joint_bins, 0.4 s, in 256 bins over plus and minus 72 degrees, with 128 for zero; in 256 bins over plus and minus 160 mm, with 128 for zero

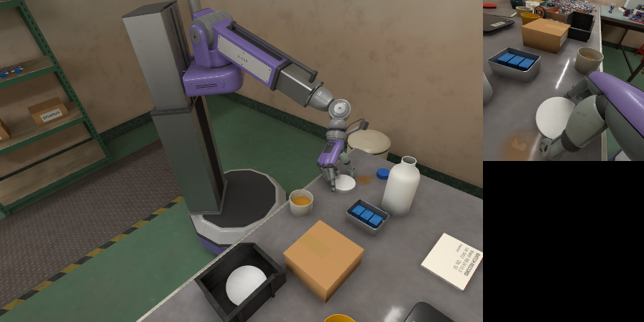R joints 37 68 110 -49 -59 134, 479 -478 12, 33 -34 -88, -74 -67 -2, 49, tips 18 -1 122, 15 90 122, 6 36 87, -9 32 78, -19 32 71. Torso joints 689. Camera 304 -1141 650, -16 77 -62, 99 9 -14

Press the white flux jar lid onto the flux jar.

128 129 126 129 127 127 80 129 139 128 129 117 129 128 127 125 129 127 125 129 127 125 128
